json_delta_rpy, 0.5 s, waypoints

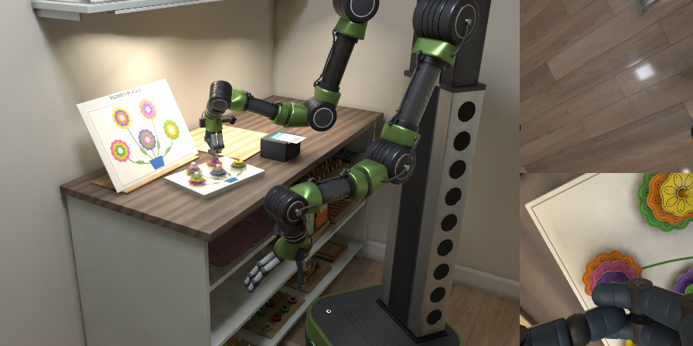R 525 -355 863, 0 0 -100, -13 99 0, 0, tips 0 3 122, 12 0 129, -12 0 129. L 566 326 765, 32 -11 -94, -95 -7 -31, 126, tips 0 75 145, 12 -74 147, -12 -74 147. Base. Camera 1011 1373 1538, -33 -86 -39, -94 35 1

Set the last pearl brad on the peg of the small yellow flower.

{"right": {"position": {"x": -14.1, "y": -37.4, "z": 20.0}, "rotation": {"roll": 0.1, "pitch": 0.0, "yaw": 0.1}, "grip": 0.19, "thumb": {"thumb_x": 0.0, "thumb_y": -24.3, "thumb_z": 5.8}, "index": {"index_x": 0.0, "index_y": 20.0, "index_z": 2.9}, "middle": {"middle_x": 0.0, "middle_y": 20.1, "middle_z": 3.0}}, "left": {"position": {"x": 0.0, "y": 0.2, "z": -0.2}, "rotation": {"roll": 0.0, "pitch": 0.8, "yaw": -0.2}}, "base": {"forward": -0.4, "left": 0.0, "turn_left": 0.0}}
